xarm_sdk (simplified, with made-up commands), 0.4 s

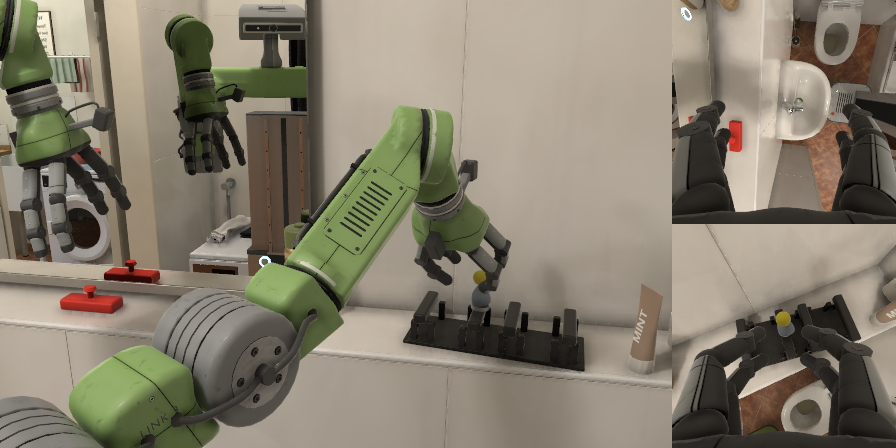R 740 -567 1336, 58 -25 -77, -39 -92 1, 39, tips 18 -28 147, 18 28 147, -18 27 146, -18 -27 147. L 611 -69 1415, 11 -22 -97, -99 -6 -10, 126, tips 18 74 147, 18 -74 147, -18 -74 147, -18 74 147. Camera -73 -554 1626, 94 20 -27, 21 -98 -1
right.set_servo_cartesian([739.7, -567.2, 1336.5, 179.1, -39.5, -22.2])
right.set_gripper_position(265)
right.move_thumb(18.4, -27.6, 146.8)
right.move_index(18.4, 27.7, 146.8)
right.move_middle(-18.4, 27.4, 146.4)
right.move_ring(-18.4, -27.2, 146.8)
left.set_servo_cartesian([611.4, -69.0, 1415.4, -174.4, -13.2, -87.7])
left.set_gripper_position(850)
left.move_thumb(18.4, 74.0, 146.6)
left.move_index(18.4, -74.1, 146.5)
left.move_middle(-18.4, -74.1, 146.5)
left.move_ring(-18.4, 74.1, 146.5)

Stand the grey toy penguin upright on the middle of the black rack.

right.set_servo_cartesian([691.8, -543.6, 1373.5, 179.1, -39.2, -22.2])
right.set_gripper_position(409)
right.move_thumb(18.4, -38.4, 146.8)
right.move_index(18.4, 38.5, 146.8)
right.move_middle(-18.4, 38.0, 146.3)
right.move_ring(-18.4, -38.0, 146.8)
left.set_servo_cartesian([610.5, -68.6, 1415.9, -174.3, -13.3, -87.7])
